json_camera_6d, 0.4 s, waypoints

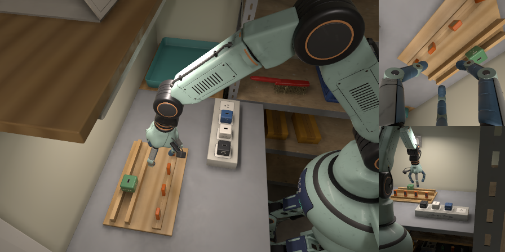R -101 87 798, -21 61 77, -97 -2 -25, 65, tips 0 -40 146, 35 20 147, -35 20 146. Base. Camera 1597, 2 -65 -76
{"arm": {"position": [-0.101, 0.087, 0.798], "rotation": [0.138, 0.795, -0.591, -0.967, -0.020, -0.253], "gripper": 0.065, "thumb": [0.000, -0.040, 0.146], "index": [0.035, 0.020, 0.147], "middle": [-0.035, 0.020, 0.146]}, "base": [0.000, 0.000, 0.000]}

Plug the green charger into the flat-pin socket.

{"arm": {"position": [-0.183, 0.159, 0.766], "rotation": [-0.160, 0.747, -0.645, -0.987, -0.143, 0.079], "gripper": 0.065, "thumb": [0.000, -0.041, 0.146], "index": [0.036, 0.020, 0.146], "middle": [-0.035, 0.020, 0.146]}, "base": [0.000, 0.000, 0.000]}
